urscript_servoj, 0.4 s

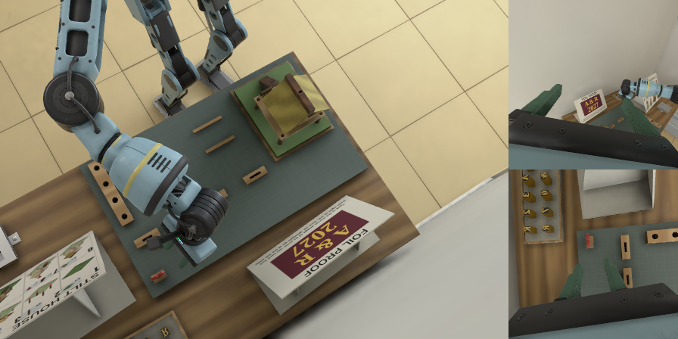R joints 95 53 -84 66 64 -89 109, 554 -540 103, -3 -37 -93, -100 8 0, 38. L joints 112 47 -60 128 59 -49 -142, 461 44 522, 65 -75 -15, -76 -62 -19, 110. Torso joints 470. Base. Camera 725 -606 1310, -15 25 -96, 70 71 8
servoj([1.6543, 0.9291, -1.4724, 1.1528, 1.1185, -1.5570, 1.8995]) # right
rq_move(166) # right
servoj([1.9468, 0.8139, -1.0472, 2.2409, 1.0365, -0.8528, -2.4849]) # left
rq_move(0) # left
set_torso([0.470])
set_base([0.000, 0.000, 0.0000])

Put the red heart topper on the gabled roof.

servoj([1.6355, 0.7918, -1.4516, 0.7593, 1.1067, -1.4889, 1.8134]) # right
rq_move(203) # right
servoj([1.9467, 0.8144, -1.0467, 2.2413, 1.0372, -0.8520, -2.4854]) # left
